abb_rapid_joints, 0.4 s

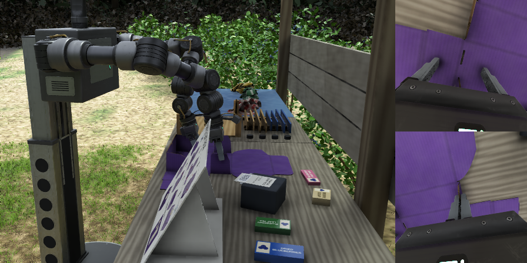R joints 94 11 -120 71 -57 2 -34, 650 -145 69, 21 2 -98, 12 -99 0, 3. L joints 91 4 -124 99 -60 -23 13, 517 82 17, 33 4 -94, 14 -99 0, 99. Torso joints 787. Base. Camera 862 -1569 562, -20 94 -27, 98 21 1
T_ROB_R: MoveAbsJ [93.7,11.3,-119.7,71.3,-56.6,2.3,-34.0], vmax, fine, tool0;
T_ROB_R: g_MoveTo 2.6;
T_ROB_L: MoveAbsJ [90.8,4.0,-124.0,99.3,-60.4,-23.0,12.7], vmax, fine, tool0;
T_ROB_L: g_MoveTo 99.4;
Set_torso [786.7];
Set_base [0.0,0.0,0.0];

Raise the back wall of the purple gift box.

T_ROB_R: MoveAbsJ [94.9,12.3,-118.8,74.4,-58.9,3.3,-32.5], vmax, fine, tool0;
T_ROB_R: g_MoveTo 0.0;
T_ROB_L: MoveAbsJ [89.2,3.8,-125.0,97.7,-59.1,-24.3,11.7], vmax, fine, tool0;
T_ROB_L: g_MoveTo 99.6;
Set_torso [785.5];
